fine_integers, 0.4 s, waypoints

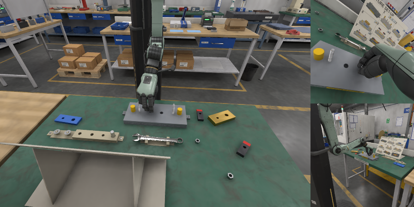R 551 -249 899, 9 -2 -100, 72 -69 8, 0, tips 19 49 149, 31 67 150, 8 62 149, -13 50 71. Base. Camera 1065 -453 1367, -71 32 -62, 41 91 0
55126,-24922,89921,28402,12065,1125,0,1907,4858,14878,3086,6721,15005,779,6201,14899,-1341,5035,7141,0,0,0

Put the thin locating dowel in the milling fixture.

55141,-24940,90071,28395,12055,1142,1008,1907,3759,14877,3084,7626,15006,779,7499,14996,-1341,4835,7741,-1,0,0
